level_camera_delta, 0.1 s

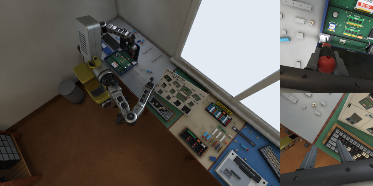R 56 1095 510, 1 97 26, 100 0 -5, 48. L -106 1084 949, -1 100 -1, -67 0 74, 32. Base. Camera 1268, -2 91 41, 100 2 0

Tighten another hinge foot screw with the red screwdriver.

R500500500 L500504500501511501498 B500500500
